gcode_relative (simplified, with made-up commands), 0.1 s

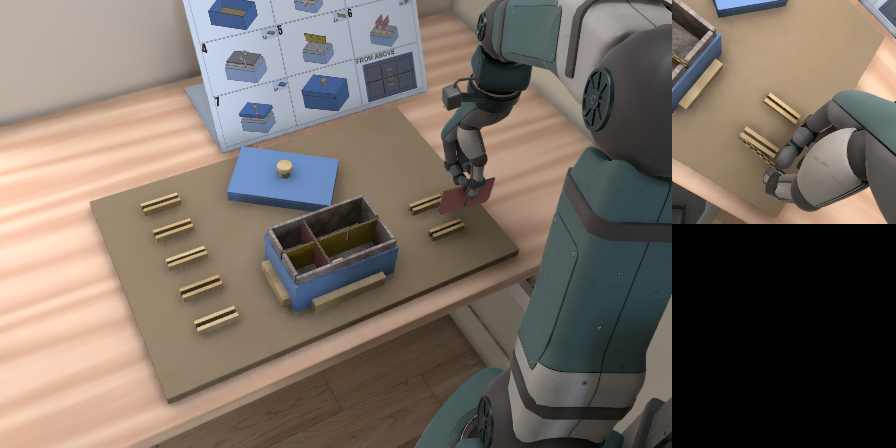R 254 -300 116, -48 35 -80, 64 -48 -60, 0, tips 18 43 121, 19 54 108, 6 43 75. Base. Camera 117 355 777, 30 -57 -76, -85 -52 6

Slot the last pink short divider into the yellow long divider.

G91 G1 X5.1 Y5.4 Z6.2 A0.4 B0.0 C4.8 S0.0
